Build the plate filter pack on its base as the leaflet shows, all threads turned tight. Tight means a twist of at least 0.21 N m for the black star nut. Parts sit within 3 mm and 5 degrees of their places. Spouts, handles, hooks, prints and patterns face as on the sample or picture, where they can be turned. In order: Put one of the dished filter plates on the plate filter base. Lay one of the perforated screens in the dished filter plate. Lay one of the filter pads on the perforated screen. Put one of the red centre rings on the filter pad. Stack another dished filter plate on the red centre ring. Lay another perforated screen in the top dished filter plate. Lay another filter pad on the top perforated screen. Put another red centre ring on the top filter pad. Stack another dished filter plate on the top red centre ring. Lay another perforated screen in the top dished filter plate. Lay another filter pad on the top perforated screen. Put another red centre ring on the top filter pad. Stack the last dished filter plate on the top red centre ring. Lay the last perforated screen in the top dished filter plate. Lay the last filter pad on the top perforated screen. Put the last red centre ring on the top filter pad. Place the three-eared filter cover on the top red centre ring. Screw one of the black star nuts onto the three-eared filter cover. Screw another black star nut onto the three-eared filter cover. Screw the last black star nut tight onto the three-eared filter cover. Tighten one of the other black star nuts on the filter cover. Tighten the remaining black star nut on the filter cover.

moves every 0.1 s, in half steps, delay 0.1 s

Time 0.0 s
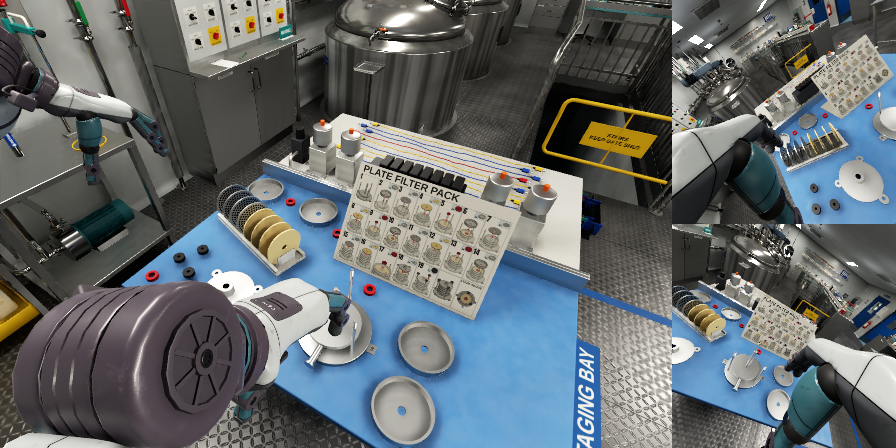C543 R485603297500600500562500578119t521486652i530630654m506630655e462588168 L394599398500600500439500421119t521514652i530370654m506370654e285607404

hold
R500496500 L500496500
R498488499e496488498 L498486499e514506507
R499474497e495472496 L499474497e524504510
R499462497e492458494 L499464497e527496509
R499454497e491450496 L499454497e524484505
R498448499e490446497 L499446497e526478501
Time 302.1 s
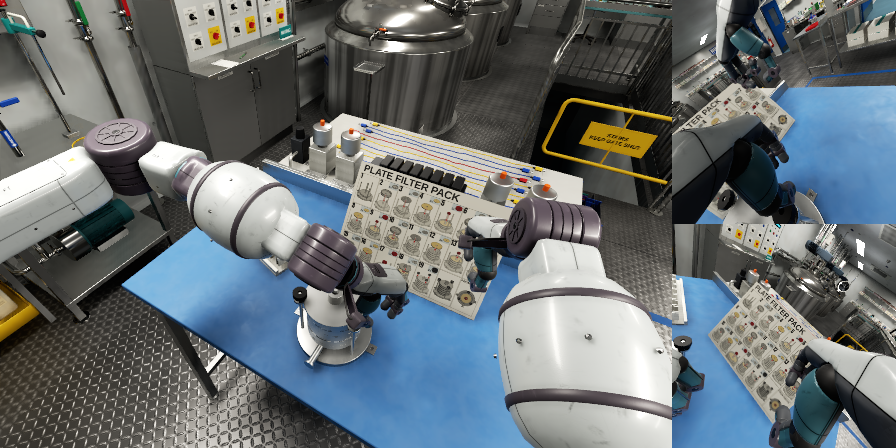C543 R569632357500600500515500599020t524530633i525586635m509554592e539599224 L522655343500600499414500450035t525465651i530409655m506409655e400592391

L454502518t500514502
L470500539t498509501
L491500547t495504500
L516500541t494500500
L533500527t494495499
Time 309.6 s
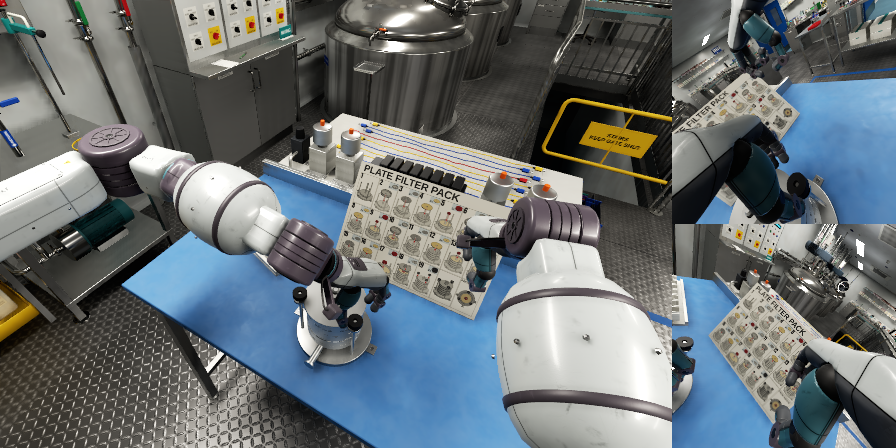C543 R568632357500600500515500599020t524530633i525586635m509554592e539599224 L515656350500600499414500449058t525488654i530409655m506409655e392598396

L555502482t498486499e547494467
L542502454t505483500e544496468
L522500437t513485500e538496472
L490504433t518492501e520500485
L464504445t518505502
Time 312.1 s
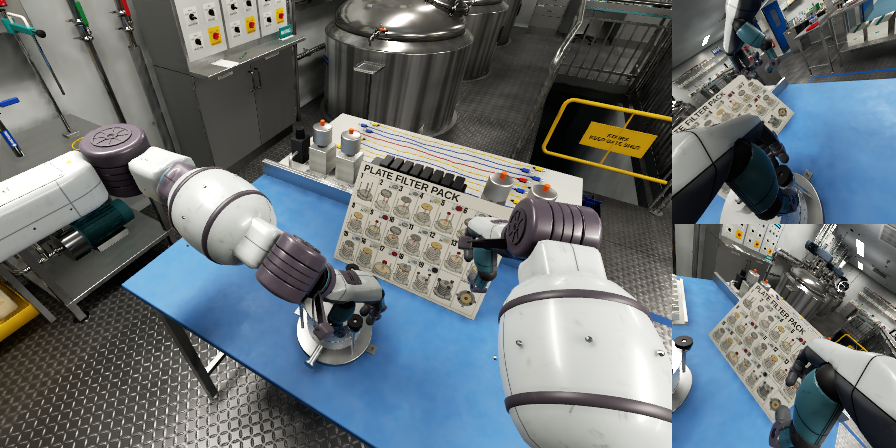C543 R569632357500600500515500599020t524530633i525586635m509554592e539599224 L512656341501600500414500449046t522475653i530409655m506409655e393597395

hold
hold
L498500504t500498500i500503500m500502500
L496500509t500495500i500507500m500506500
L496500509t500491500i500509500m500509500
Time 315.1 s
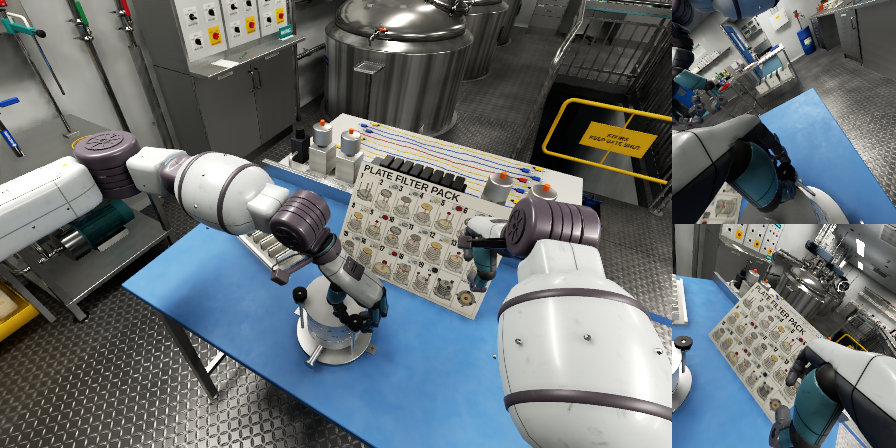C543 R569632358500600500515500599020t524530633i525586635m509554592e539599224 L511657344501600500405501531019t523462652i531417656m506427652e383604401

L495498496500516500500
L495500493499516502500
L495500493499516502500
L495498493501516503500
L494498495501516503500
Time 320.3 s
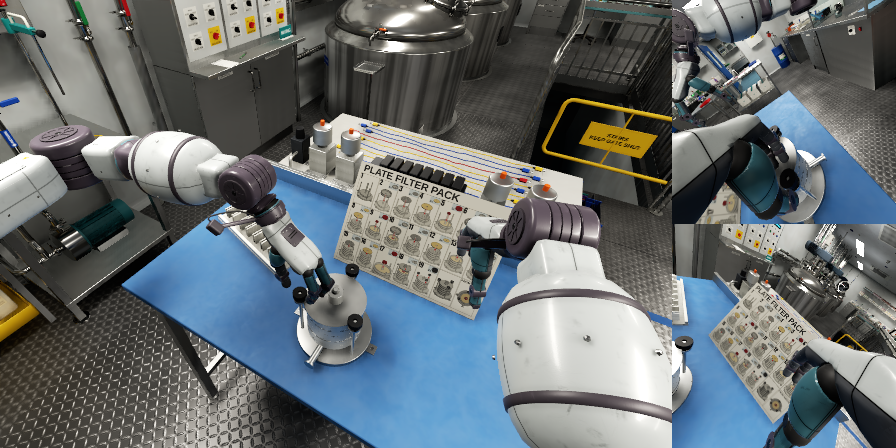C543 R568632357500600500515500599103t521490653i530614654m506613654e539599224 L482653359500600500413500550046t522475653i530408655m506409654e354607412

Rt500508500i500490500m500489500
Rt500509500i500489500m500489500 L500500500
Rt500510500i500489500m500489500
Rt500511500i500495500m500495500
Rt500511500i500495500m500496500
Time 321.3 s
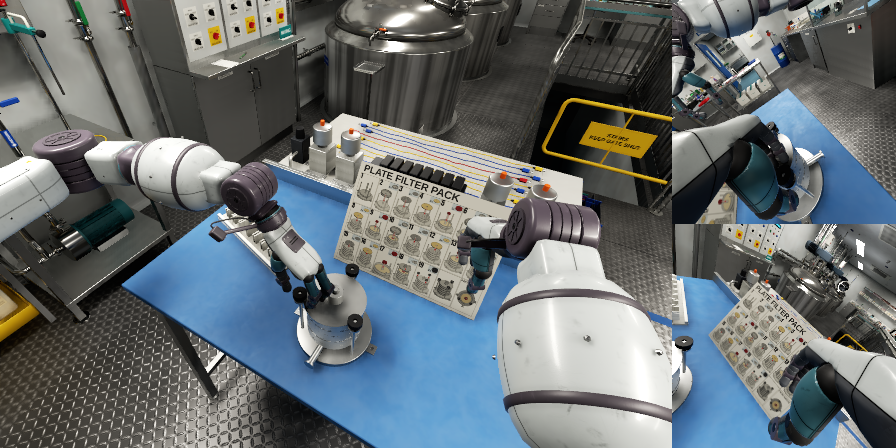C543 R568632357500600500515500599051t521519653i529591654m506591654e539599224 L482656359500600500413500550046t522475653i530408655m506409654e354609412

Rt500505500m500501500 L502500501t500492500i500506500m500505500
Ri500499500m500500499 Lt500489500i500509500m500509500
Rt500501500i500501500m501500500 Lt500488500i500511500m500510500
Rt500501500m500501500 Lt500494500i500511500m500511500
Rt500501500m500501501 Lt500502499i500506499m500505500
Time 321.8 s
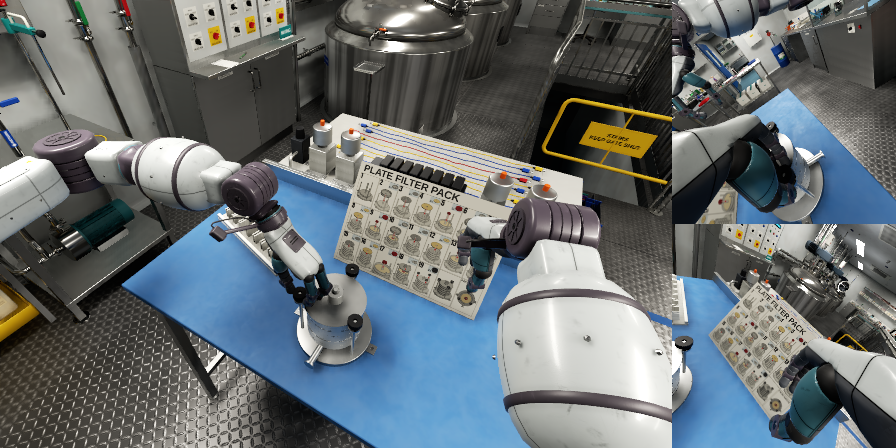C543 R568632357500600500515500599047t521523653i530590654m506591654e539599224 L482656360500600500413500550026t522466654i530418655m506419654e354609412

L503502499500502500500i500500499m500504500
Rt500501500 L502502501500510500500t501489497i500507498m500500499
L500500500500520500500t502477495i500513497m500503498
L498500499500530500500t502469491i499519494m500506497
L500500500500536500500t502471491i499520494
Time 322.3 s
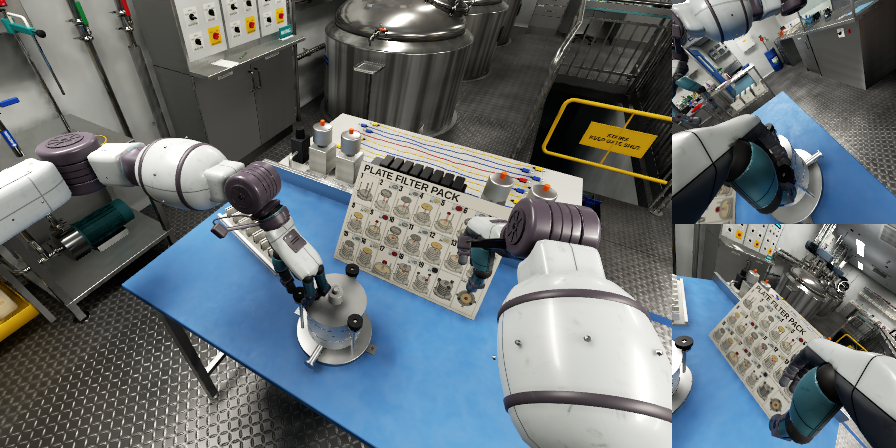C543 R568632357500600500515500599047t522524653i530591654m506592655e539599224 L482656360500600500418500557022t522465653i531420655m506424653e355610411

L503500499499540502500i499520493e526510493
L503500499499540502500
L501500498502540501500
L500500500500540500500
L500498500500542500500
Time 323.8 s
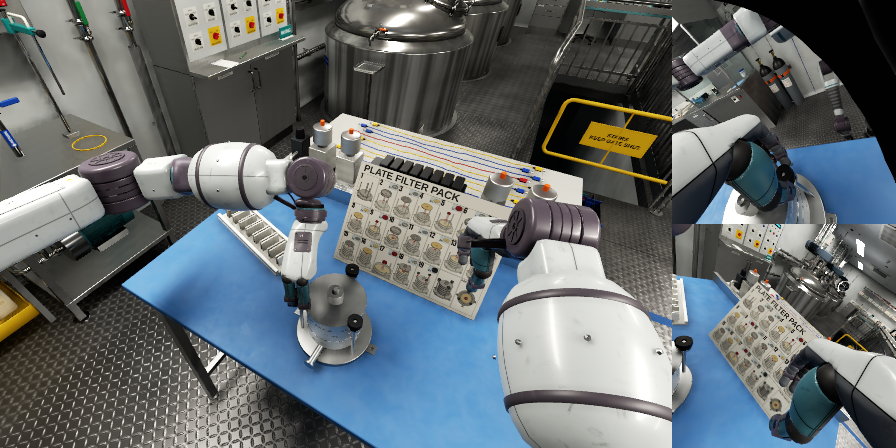C543 R569632357500600500515500599047t522524653i530591654m506592655e539599224 L482656360500600500507500600021t522463653i530419655m505424654e380616402

L497500501502542501500t502478493e537486483
L497500501502540501500
L497498501502534501500m501504498e528472487
L497498501501522503500
Lt501477493
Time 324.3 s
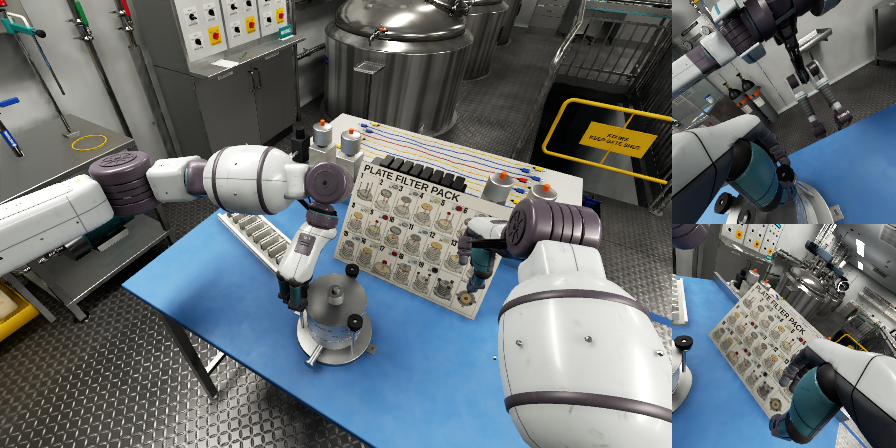C543 R569632357500600500515500599047t522524653i530591654m506592655e539599224 L482656359500600500539500592021t523464653i530419655m506424653e388613398

hold
Lt501476492i500519494
hold
L496500503501506498500e502488501
L496500503500514500500m500505498e505478498
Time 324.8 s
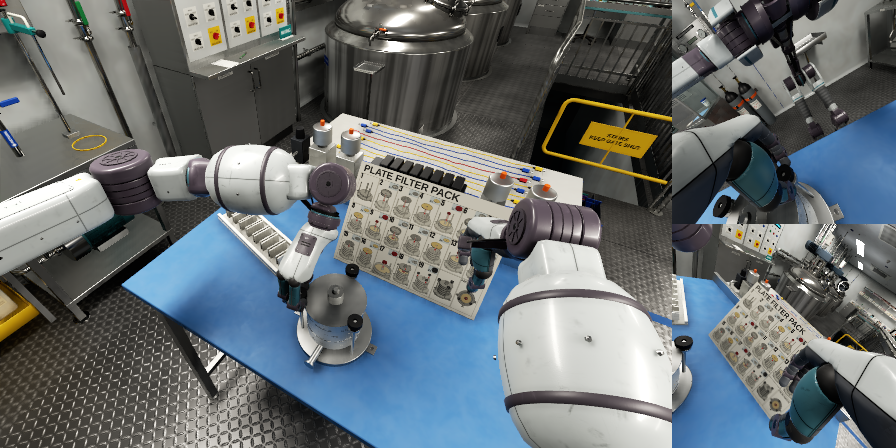C543 R569632357500600500515500599047t522524653i530591654m506592655e539599224 L482656359500600500541500591021t523464653i530419655m506424653e390612397

L496498503500524500500e517466493
L497498501502532501500t501476492e524456487
L496498503502538501500m501505498e523450485
L496498503502540501500t500476492e527448482
L496498503500530500500e522460486
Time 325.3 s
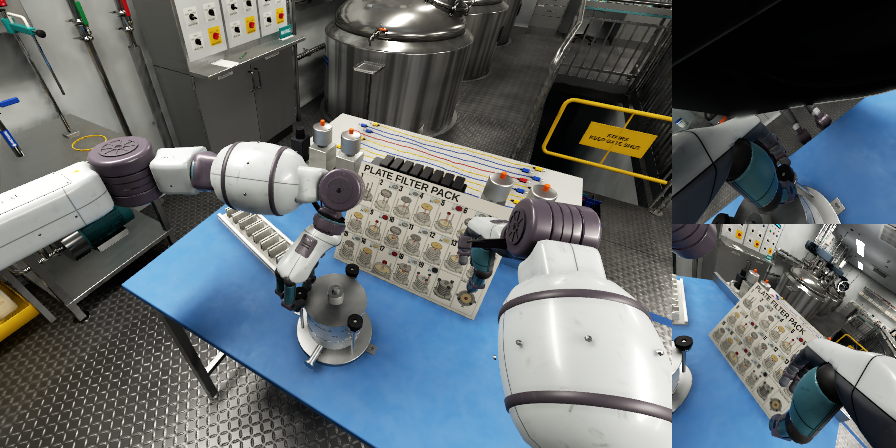C543 R569632357500600500515500599047t522524653i530591654m506592655e539599224 L482656359500600500561500579021t523464653i530419655m505424653e394603395

L496500503500516500500
hold
hold
hold
L495498502502494501500t499484496i500513497m500503499
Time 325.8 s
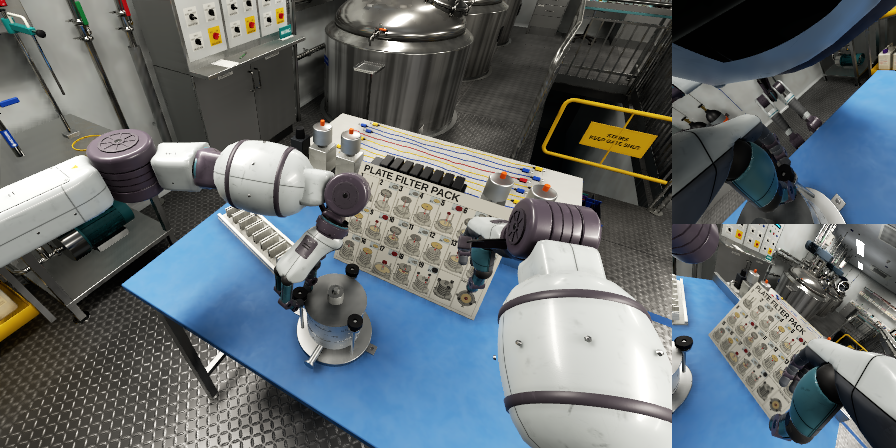C543 R569632357500600500515500599047t522524653i530591654m506592655e539599224 L482656359500600500569500572021t523464653i530419655m506425653e397599393

L494498499502488501500t500496499i500503499m500501500
L494500499503480499500t500501500i500499500m500499500
L494500499501472498500
L496500500500456500500i500498500m500498500e465502523
L497500501500440500500t501499500i500498500
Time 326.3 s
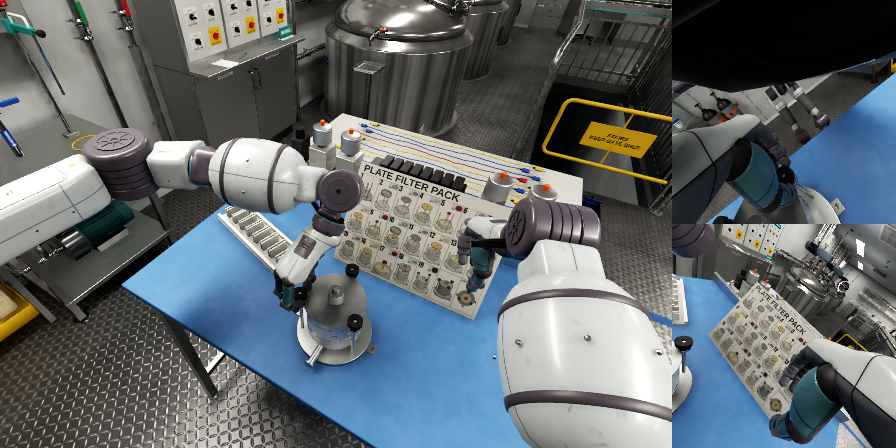C543 R568632357500600500515500599047t522524653i530591654m506592655e539599224 L482656359500600501557499582026t522467654i530418655m506424654e394599395

L499500502500432500500t501501500i500496500m500496500e441500534
L499500502498430499500t500505499i500494500m500491500
L499500502499428497500t500509499i500493500m500488501e432498536
L499500502499432497500t499507500
L499498502499456497500t499503500i500498499
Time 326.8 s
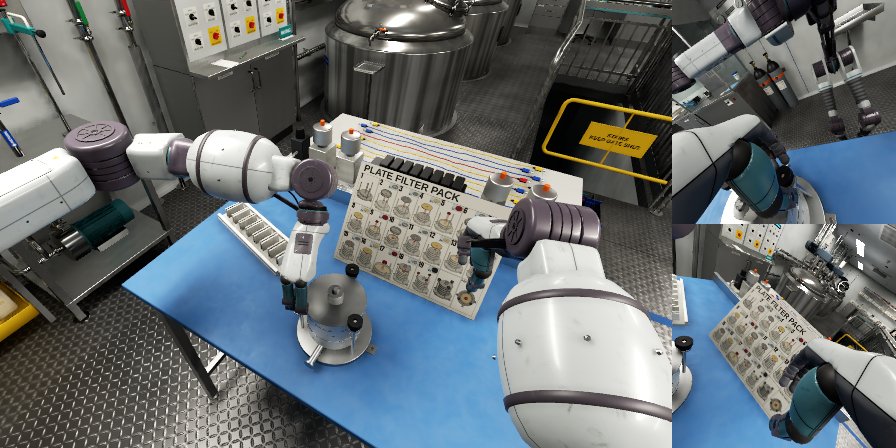C543 R568632357500600500515500599047t522524653i530591654m506592655e539599224 L482656359499600501503499600041t522474653i530411655m505413654e381599402

L500500500498480499500
hold
hold
L500500500498500499500
L500498500t500495500i500503500m500504500
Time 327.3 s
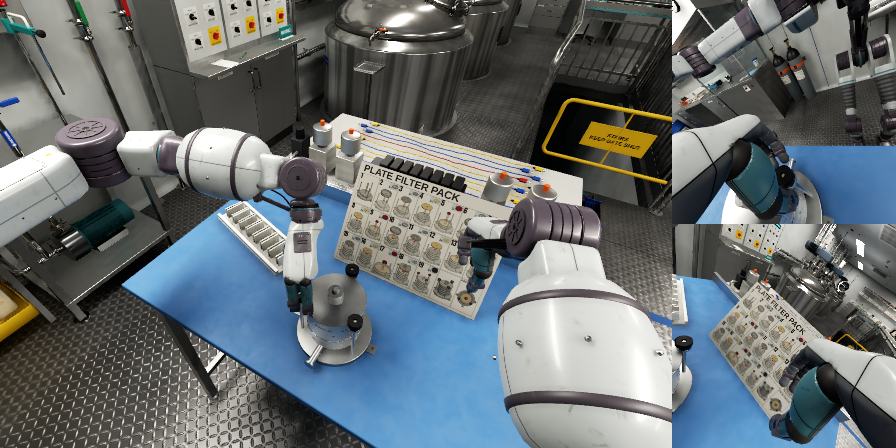C543 R569632357500600500515500599047t522524653i530591654m506592655e539599224 L482656359499600501489499599044t522475653i530410654m505410655e375599405

L504500497t500492500i500506500m500507500
L504500495t500489500i500509500m500510500
Lt500489500i500510500m500511500
Lt500501500i500510500m500505500
Li500504500m500505499
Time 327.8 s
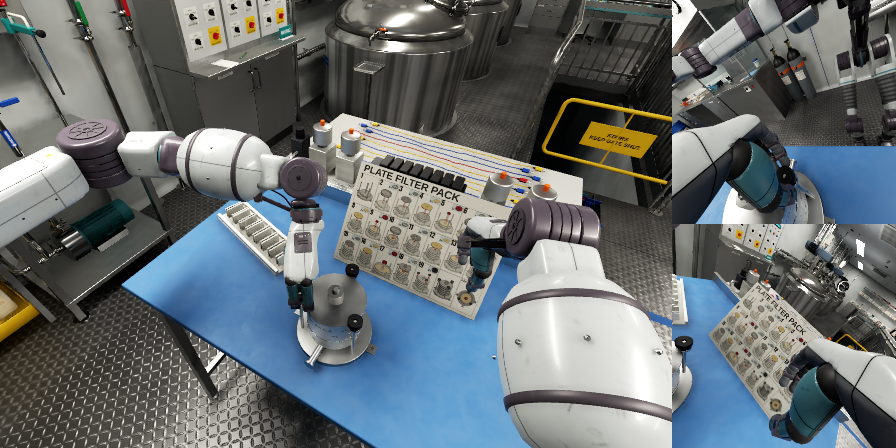C543 R568632357500600500515500599047t522524653i530591654m506592655e539599224 L482656359500600500489500599026t522467654i530420655m505422655e375599405

L501500498500504500500t500489497i499504498
L500500500500512500500t501479495i499508497m501504498e509494495
L500500500500522500500t501484497i500505498m501502499
L501498498500532500500t501484496i500507498
L502500496500538500500t500483495i500510497m500503498
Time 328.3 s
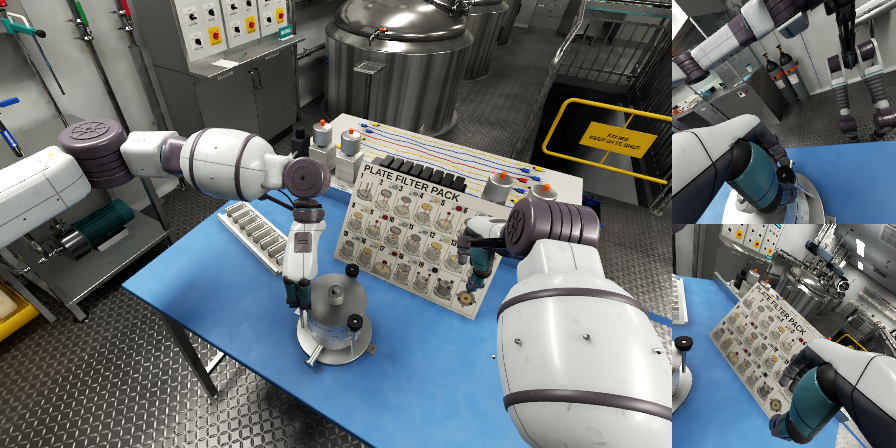C543 R568632358500600500515500599047t522524653i530591654m506592655e539599224 L482656359500600500499500600022t523465653i530420654m506424654e377599404

L501500498500540500500t500480494i500512496m500504498e538500481
L499500497502542501500t498478493i500514495m500505498
L499498497502542501500t497476492i500516495
L500498496502536501500t497475492i500517495m500505498
L499498497502526501500t496475492
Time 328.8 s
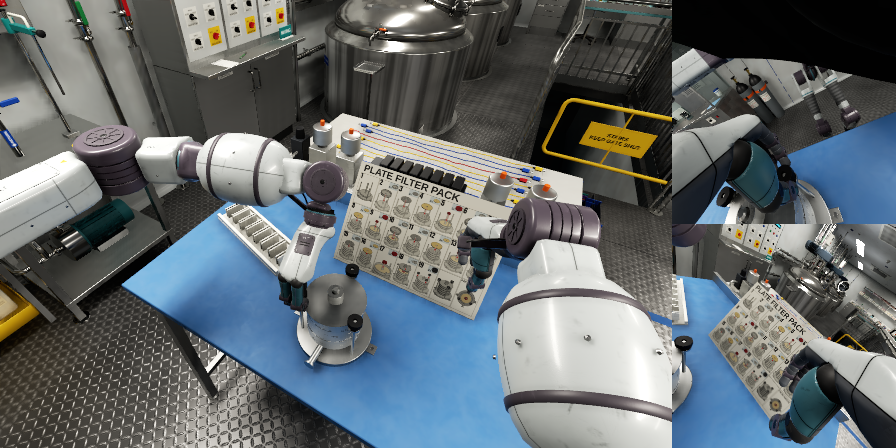C543 R569632357500600500515500599047t522524653i530591654m506592655e539599224 L482656359500600500532500595021t526464653i530420654m506426653e386600400

L499498497502520501500t495475492
L499498497500516500500e518492491
L499498497500516500500
L499498497500516500500
L499498497500516500500t494475491i499517494
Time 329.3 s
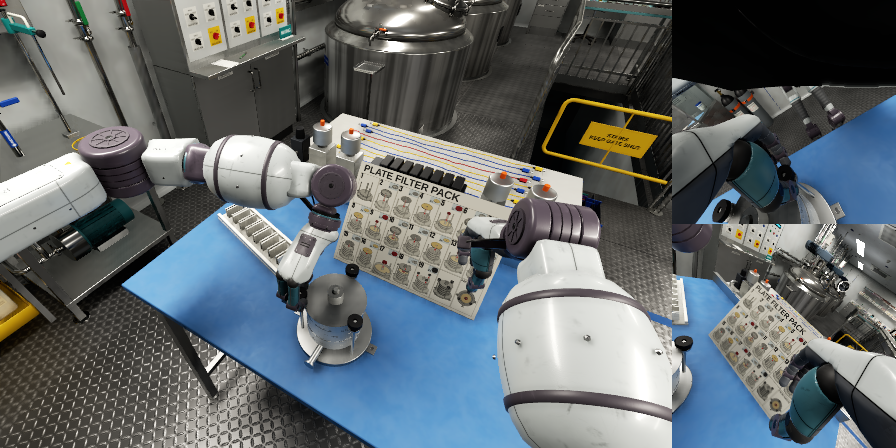C543 R569632357500600500515500599047t522524653i530591654m506592655e539599224 L482656359500600500545500589020t526464653i530420654m505426653e390599397

L499498497502516501500
L499498497502516501500t493475491
L499498497500516500500
L499498497500516500500t492476492i500518494
L499498497500516500500
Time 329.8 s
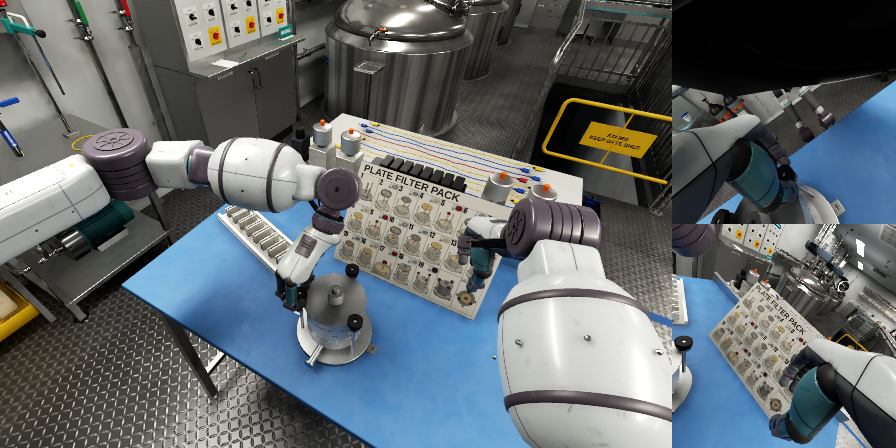C543 R569632357500600500515500599047t522524653i530591654m506592655e539599224 L482656359500600500555500583020t526464653i529420654m505426653e393600396

L499498497500516500500
L500500500500498500500
Lt491476491
hold
hold
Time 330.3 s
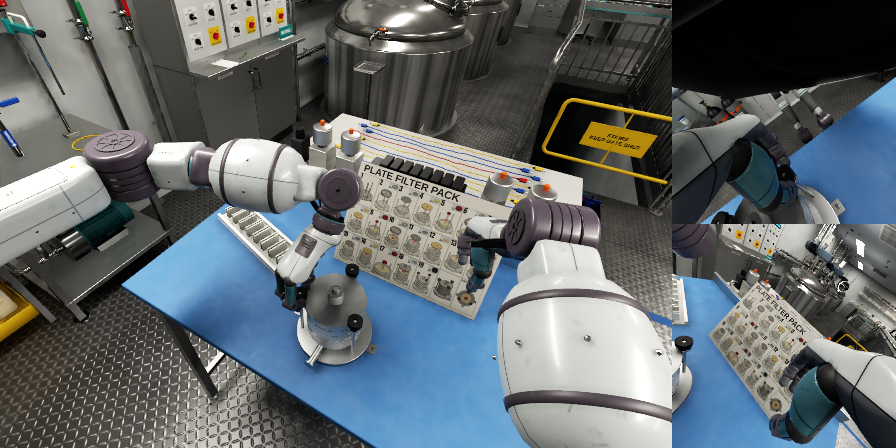C543 R568632357500600500515500599047t522524653i530591654m506592655e539599224 L482656359500600500557500582021t525464653i530420654m505426653e393600395

Lt491476492m501505498
Lt495482495i500514496m501504499
L499496497t497494499i500505499m500501500
L499494497t500500499i500499500m500499500
L500488500t500500499
L500478500t499500500i500499500m500499500
L499462502500496500500i500499500m500499500e495476502
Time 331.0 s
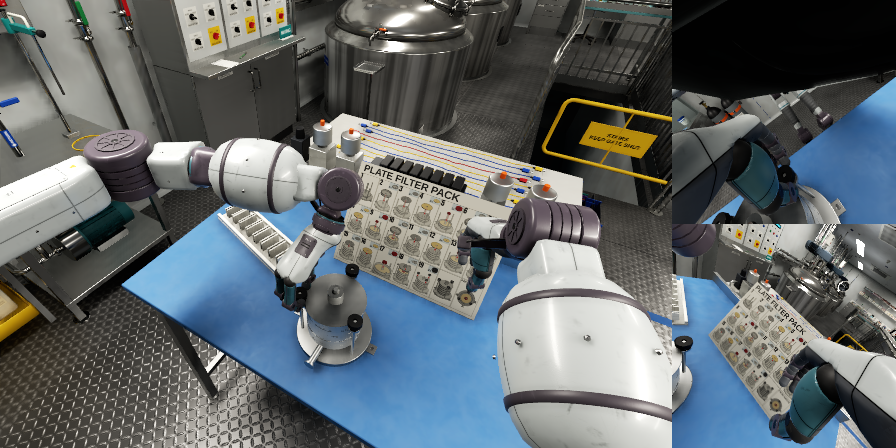C543 R569632357500600500515500599047t522524653i530591654m506592655e539599224 L482656359500600500557500582025t525466653i530418655m505424653e394600395

L498452504500486500500t500502500i500498500m500497500e490472506
L495454511500472500500t499506500i500494500m500491500e472474516
L494466517500462500500t498509500i500491500m500487501e463486522
L492472525500456500500t498507500i500493500m500489501e449484527
L491480527498454499500t498504500i500497500
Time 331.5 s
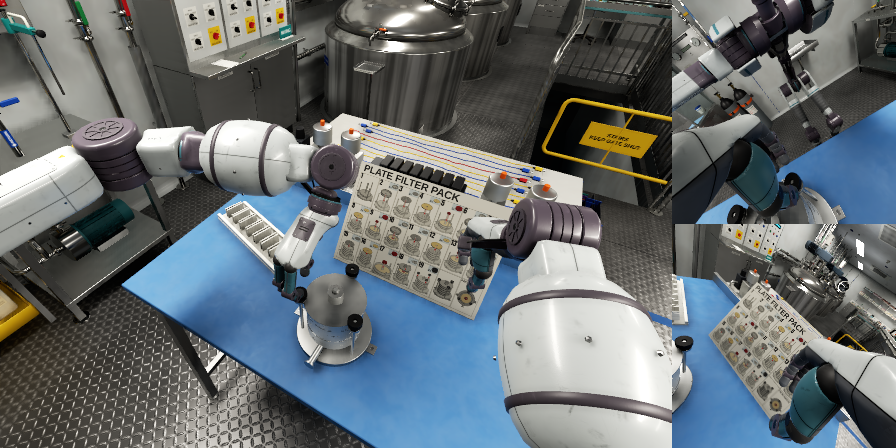C543 R569632357500600500515500599047t522524653i530591654m506592655e539599224 L482645361500600501543499590037t524471653i530412655m505416654e389594398

L491480529498452499500m501497500
L489482528498452499500
L490484531500452500500t499500500e440490527
L489484532501452498500e439486526
L489486532499452497500e439484524
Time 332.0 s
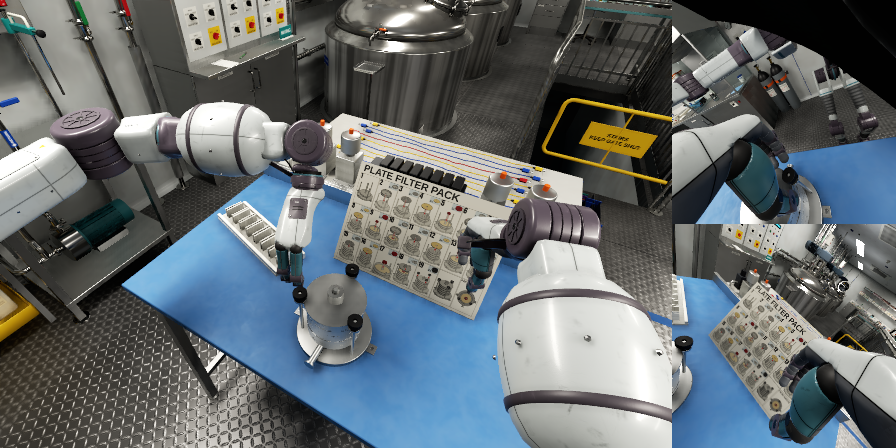C543 R568632357500600500515500599047t522524653i530591654m506592655e539599224 L479641368499600501503499600046t522475653i530409655m506409654e376592404

L489488532498452499500e439486521
L489490532498454499500e438484519
L488490534500454500500
L488490534501454498500
L489492532501452498500
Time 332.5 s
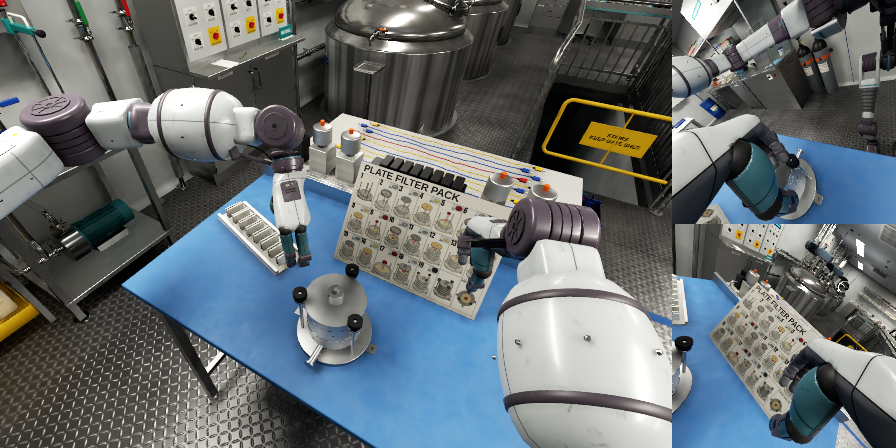C543 R568632357500600500515500599047t522524653i530591654m506592655e539599224 L477638376499600500463499593046t522475653i530409655m506409654e361588409

L489492532499452497500e441482511
R497498501 L488492534498454499500e443474508
R489490504500494500500 L488492534500454500500e442470505
R476482508500486500500 L489492532501454498500e447470503
R449484518500476500500 L489492532501454498500e448468502
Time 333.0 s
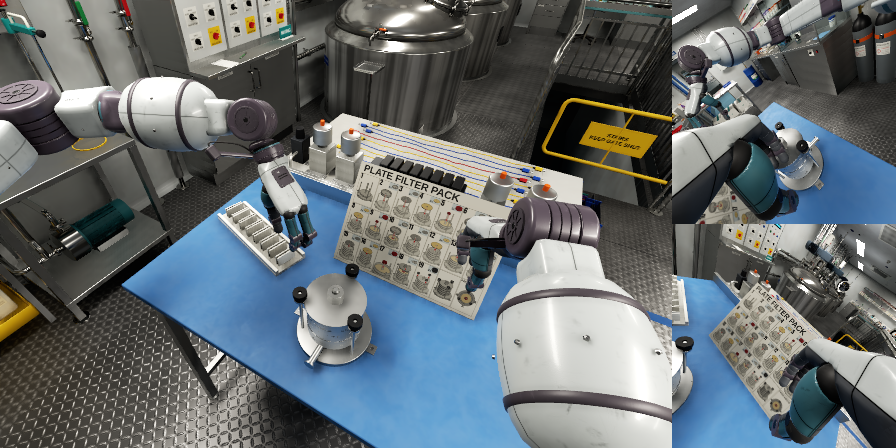C543 R568632358500600500514500599047t522524653i530591654m506592655e539599224 L474636385499600500429499570046t522475653i530409655m506409654e347583412

R423498525500468500500 L486496533500454500500e450462498
R409514532500462500500 L488492534500452500500
R405528532499460502500 L490494535501452498500
R404536533499460502500 L491496533501452498500
R404536533499460502500 L490496535501454498500e466450488
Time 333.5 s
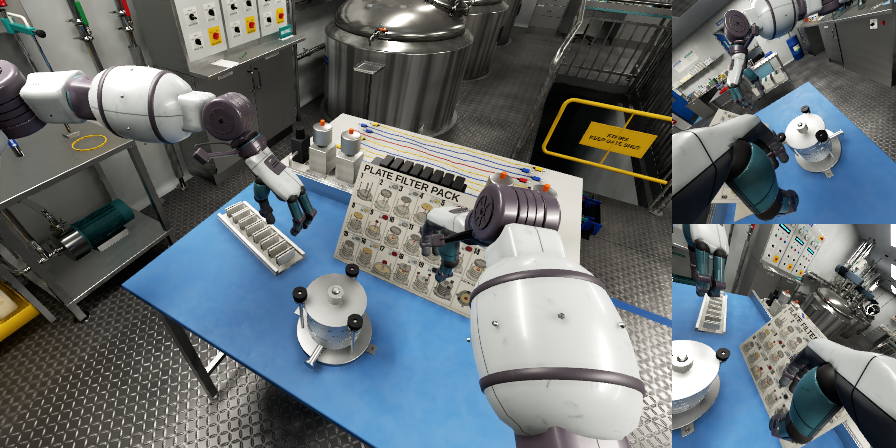C543 R550632363501600500486500599047t522524653i530591654m506592655e540600229 L471634393499600500406500535046t522475653i530409655m506409654e336573411

R404540533499460502500 L488494534500454500500
R405540532499460502500e503510539 L488494534500452500500
R405540532499460502500e502508546 L488496534502452501500
R407536531500460500500e502510552 L488496534503452499500
R413532529499462502500e501514554 L488496534503452499500
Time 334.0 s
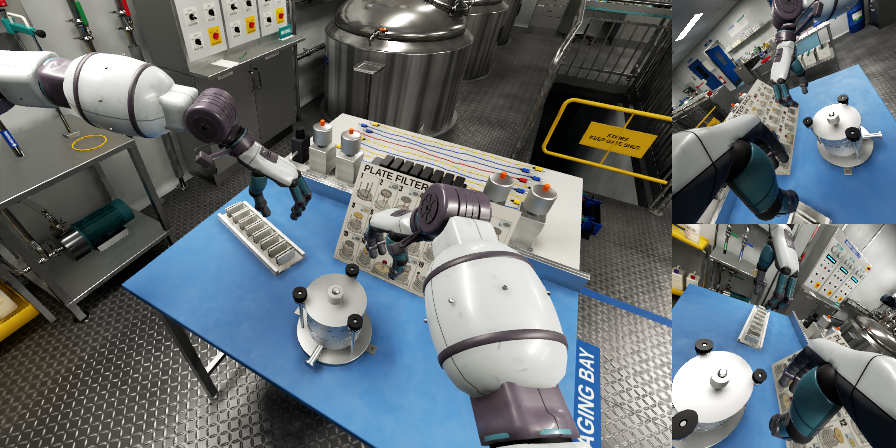C543 R526642371500600500453500589047t522524653i530591654m506592655e541603239 L468633402500600499400500495046t522475653i530409655m506409654e330561407

R425528526499468502500 L489498532501454498500
R454530518499482502500 L489498532500454500500
R481538506500492500500 L491496533500454500500e509462482
R498540499 L491496531502454501500e513462482
R501536498502500501500 L491498527502458501500e514470485
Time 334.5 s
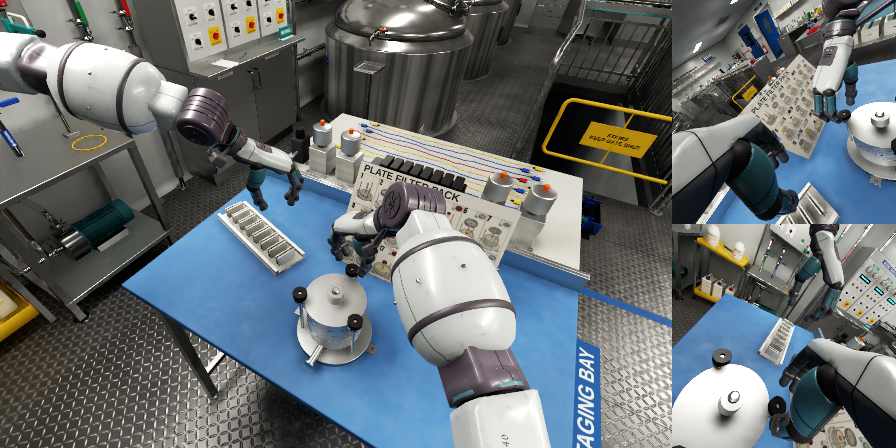C543 R510650377500600499435501576047t522524653i530591654m506592655e541606249 L465632410500600499410500456046t522475653i530409655m506409654e329550403

R501522498 L492500521502468501500e510488494
R500510500 L495502515502478501500e504504502
L496500509
L498500504500496500500
hold
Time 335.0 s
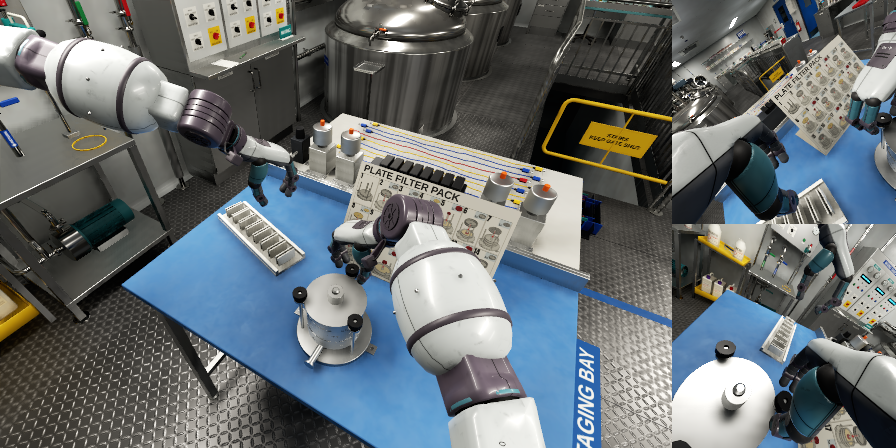C543 R510655376500600500435500576047t522524653i530591654m506592655e541608248 L463632415500600500424500435046t522475653i530409655m506409654e331548402

hold
hold
hold
Rt500502500i500499500m500498500
Rt500505500i500495500m500494500
Rt500509500i500492500m500491500
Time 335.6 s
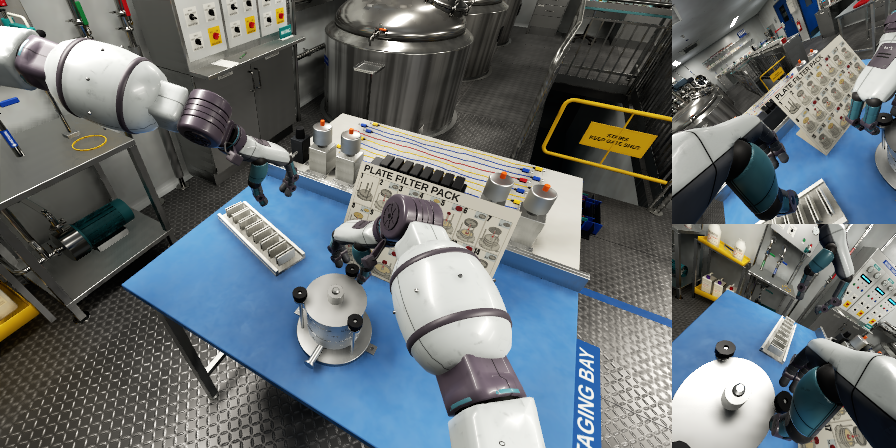C543 R510655376500600500435500576046t522525653i530591654m506591655e541608248 L463632415500600500424500435046t522475653i530409655m506409654e331548402

Rt500511500i500490500m500489500
Rt500511500i500489500m500489500
Rt500498500i500495500m500494500
Ri500495500m500496499
Rt500508498i500497499
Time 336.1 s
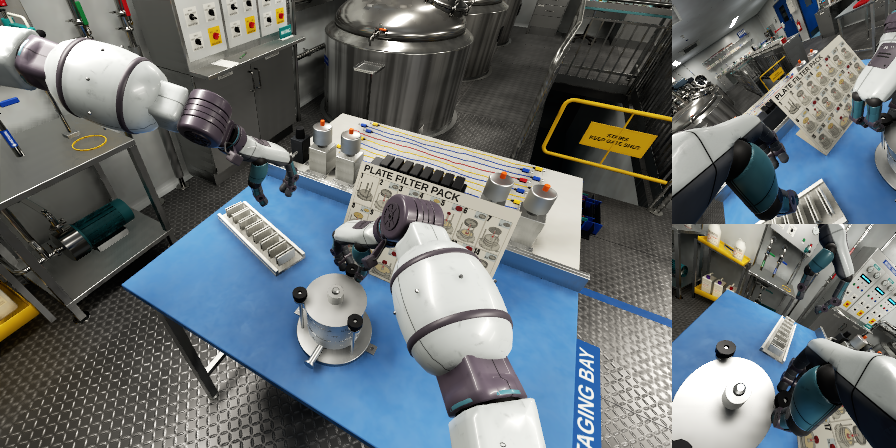C543 R511655376500600500435500576025t522533654i530579655m506578655e541608248 L463632415500600500424500435046t522475653i530409655m506409654e331548402

Rt501520495i499491497m500495497
Rt502529492i499486495m500493497
Rt502530491i499484494m500492497
R499498502500508500500
R499498502500516500500t502528491
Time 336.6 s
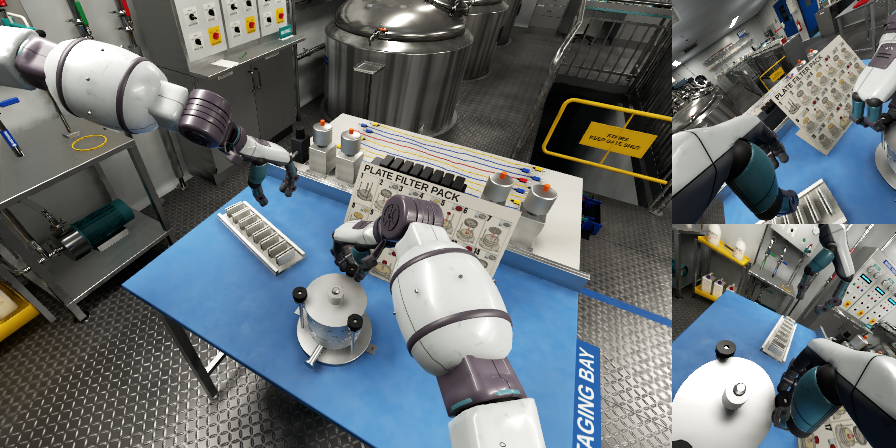C543 R510655376500600500435500576022t522535653i530577654m506576654e541608248 L463632415500600500424500435046t522475653i530409655m506409654e331548402

R499498502500528500500
R502498501500536500500
R502498501502540501500t505527492i500485495
R504498502503540499500e500488478
R504498502501542498500
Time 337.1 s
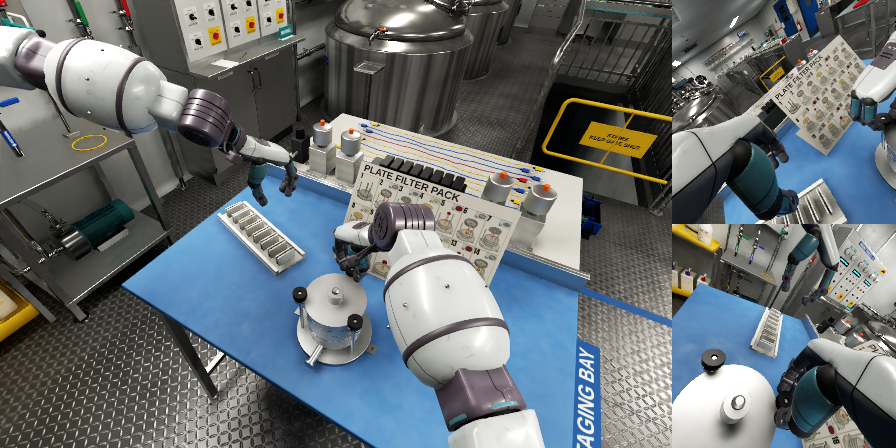C543 R510655376500600500454500589021t517534653i530576654m505577654e541607244 L463632415500600500424500435046t522475653i530409655m506409654e331548402

R504498502501542498500t508525492i499487495
R504498500500542500500t509525493i499488496
R504498500502540501500t509524493
R504498500500532500500
R504498500501522498500t510524493
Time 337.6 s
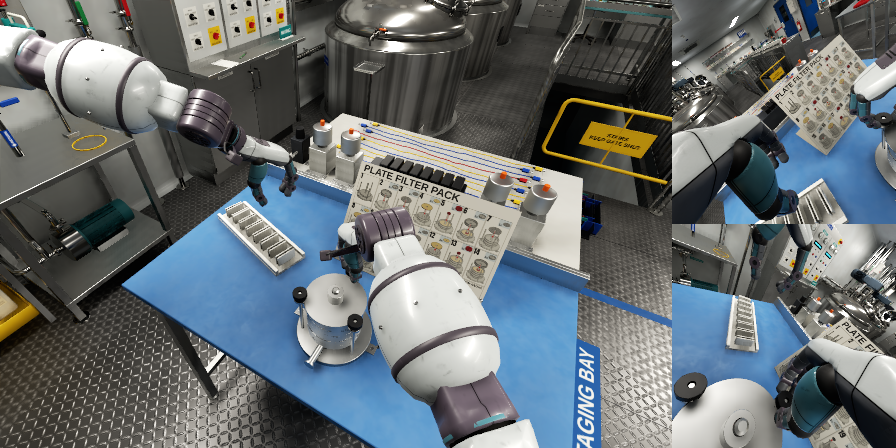C543 R510655376499600500487500599021t517535653i531576654m505577655e541605240 L463632415500600500424500435046t522475653i530409655m506409654e331547402

R504498500501518498500e500490500
R504498497501516498500
R505498498500516500500
R505498498500516500500t511523494i498488496
R505498498500516500500
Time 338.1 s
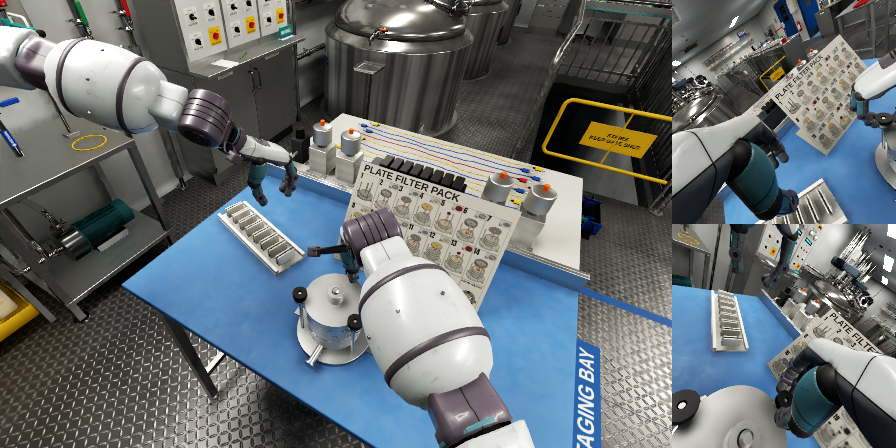C543 R510655376500600501501499600021t517535653i531576654m505578655e541604240 L463632415500600500424500435046t522475653i530409655m506409654e331547402

R500500500500496500500
Rt512523494m501490496
hold
hold
hold
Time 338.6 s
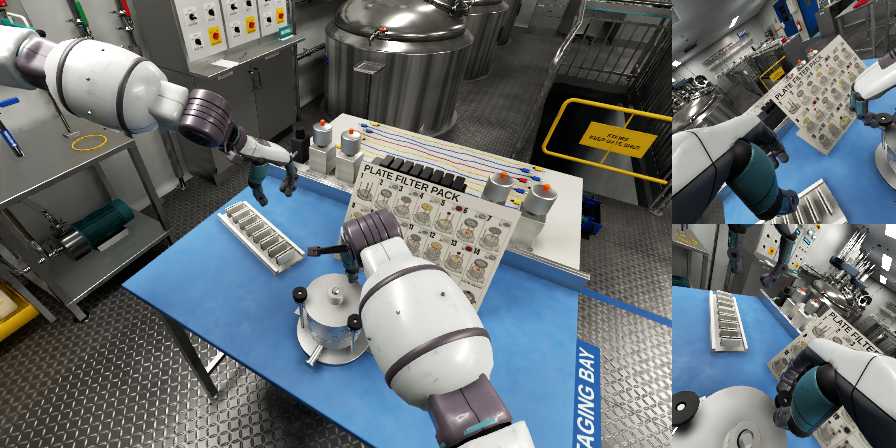C543 R510655376499600501501499600022t519535653i531577654m505577655e541605240 L464632415500600500424500435046t522475653i530409655m506409654e331547402

R501498498t506513497i499493498m500495498
R501496498t501501500i500499500m500499500
R501490498t500499500i500501500m500501500
R500484500
R500466500t500500499i500500499m500500499
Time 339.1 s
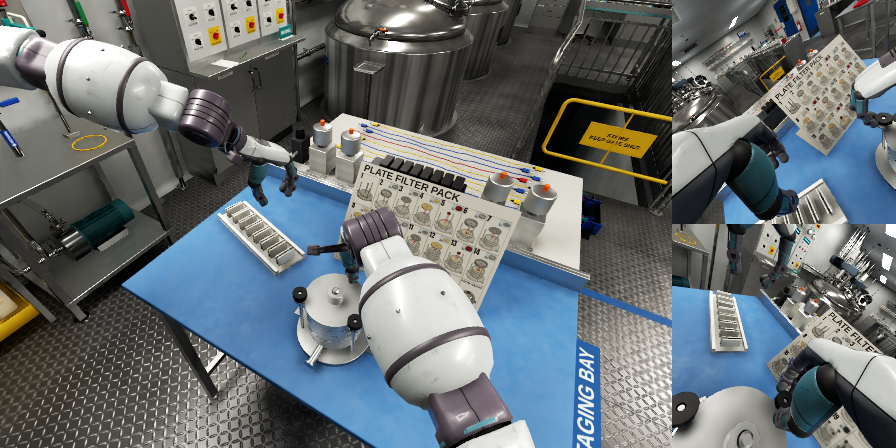C543 R510654376499600501502500600025t519533654i531579655m505579655e541604240 L463632415500600500424500435046t522475653i530409655m506409654e331547402

R505450498t500499500i500500499m500501500
R526434493t500496500i500504500m500504500
R550430489t501493500i499508501m500509500
R575438483t502492500i499511501m500511500e499480475
R593450478t502491500i499512500m500511499e498482472
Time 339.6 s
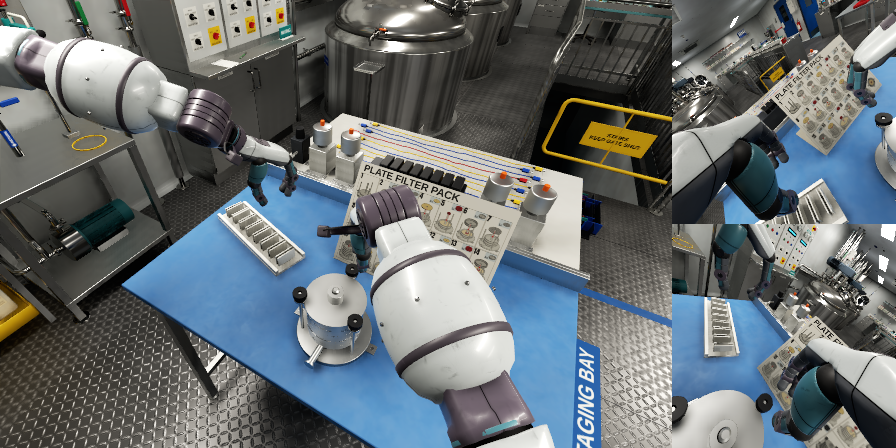C543 R517640375500600501502499600036t519528653i531584655m505585655e541602238 L463632415500600500424500435046t522475653i530409655m506409654e331547402

R603466475t501490500i500512500m501511500e498492472
R605474475t501489500i500511500m501511500e498496477
R603484476t501489500i500511500m500511500e498498481
R595486479i500508500m500508500e498498486
R573494482e499500493
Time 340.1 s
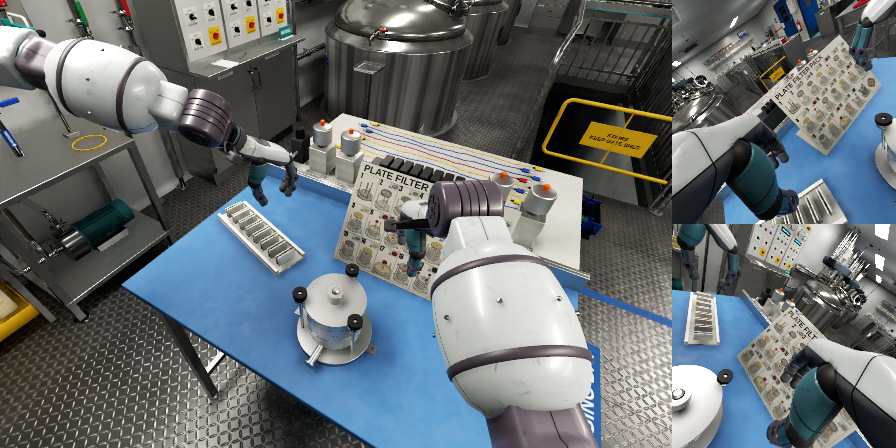C543 R542633369499600501502499600069t521513653i530602655m506603655e540599232 L463632415500600500424500435046t522475653i530409655m506409654e331547402

R548498488t500498500e500500496
R525498494
hold
hold
hold
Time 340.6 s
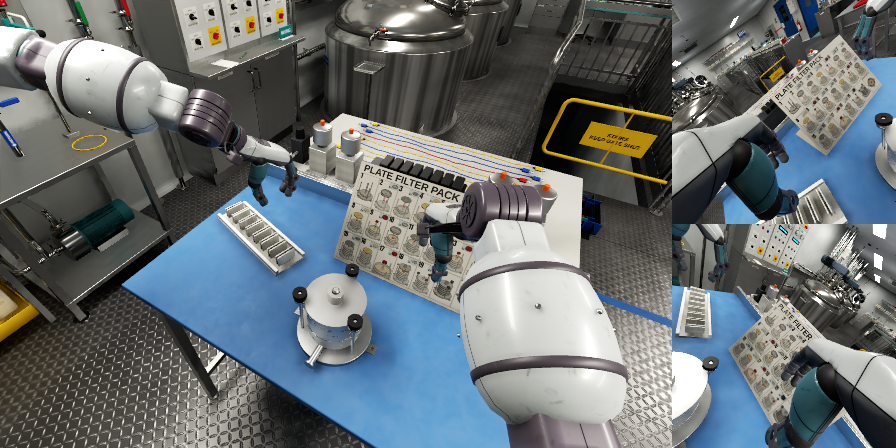C543 R551632367499600501502499600075t521510653i530605655m506605655e540599230 L463632415500600500424500435046t522475653i530409655m506409654e331548402

hold
hold
hold
hold
hold
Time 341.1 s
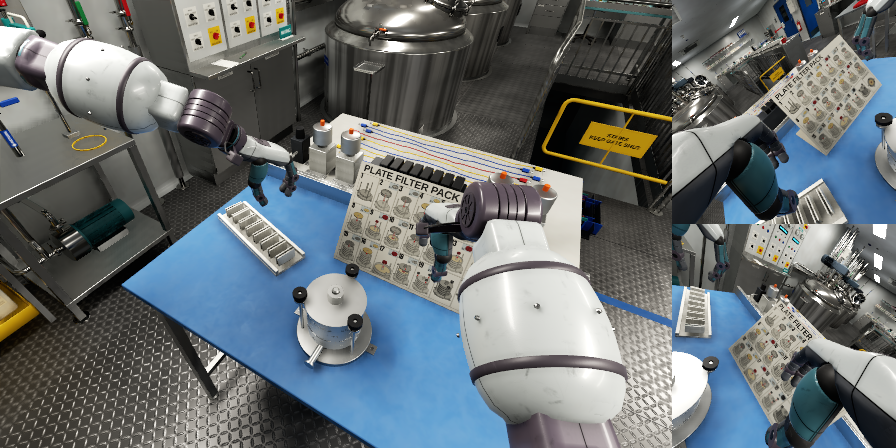C543 R551632367500600501502499600075t521510653i530605655m506605655e540599230 L463632415500600500424500435046t522475653i530409655m506409654e331548402

hold
hold
hold
hold
hold
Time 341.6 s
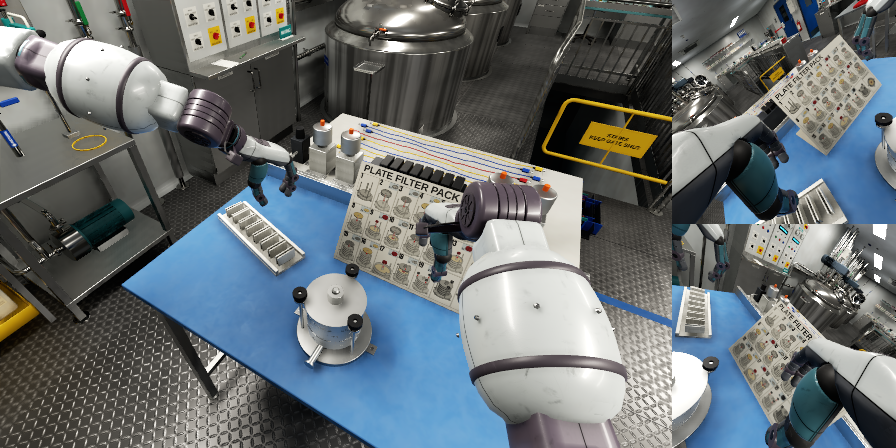C543 R551632367500600501502499600075t521510653i530605655m506605655e540599230 L463632415500600500424500435046t522475653i530409655m506409654e331548402

done
